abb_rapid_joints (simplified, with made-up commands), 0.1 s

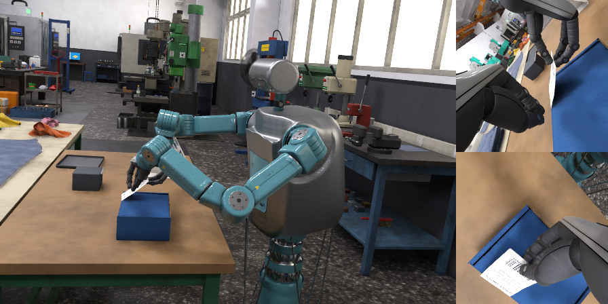R joints 92 14 -75 91 75 -102 -102, 539 -52 151, 69 -6 -72, -72 6 -69, 0, tips 15 40 124, 21 54 125, 4 55 125. L joints 62 19 -31 86 73 -75 -44, 594 51 154, 23 -26 -94, -17 94 -30, 0, tips 14 -39 124, 21 -49 125, 4 -49 125. Torso joints 245. Base. Camera 713 1450 577, -29 -94 -20, -96 27 9
T_ROB_R: MoveAbsJ [92.1,14.0,-75.2,90.6,75.1,-101.6,-102.2], v10, fine, tool0;
T_ROB_R: g_MoveTo 0.0;
T_ROB_R: Set_thumb [15.3,40.1,123.6];
T_ROB_R: Set_index [21.2,53.7,124.8];
T_ROB_R: Set_middle [4.3,54.9,124.8];
T_ROB_L: MoveAbsJ [62.2,18.5,-31.4,85.6,73.0,-74.7,-43.6], v10, fine, tool0;
T_ROB_L: g_MoveTo 0.0;
T_ROB_L: Set_thumb [13.9,-39.3,124.4];
T_ROB_L: Set_index [21.2,-48.6,125.0];
T_ROB_L: Set_middle [3.9,-49.2,124.8];
Set_torso [244.5];
Set_base [0.0,0.0,0.0];

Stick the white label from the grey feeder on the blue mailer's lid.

T_ROB_R: MoveAbsJ [94.3,10.7,-78.9,88.4,76.6,-98.9,-98.0], v150, fine, tool0;
T_ROB_R: g_MoveTo 0.5;
T_ROB_R: Set_thumb [15.4,40.5,123.4];
T_ROB_R: Set_index [21.2,52.9,124.8];
T_ROB_R: Set_middle [4.3,54.9,124.6];
T_ROB_L: MoveAbsJ [62.1,18.4,-31.5,85.6,72.9,-74.6,-43.7], v10, fine, tool0;
T_ROB_L: Set_thumb [14.6,-43.0,123.4];
T_ROB_L: Set_index [21.9,-49.8,125.0];
T_ROB_L: Set_middle [3.9,-49.3,124.4];
Set_base [0.1,-0.2,0.0];
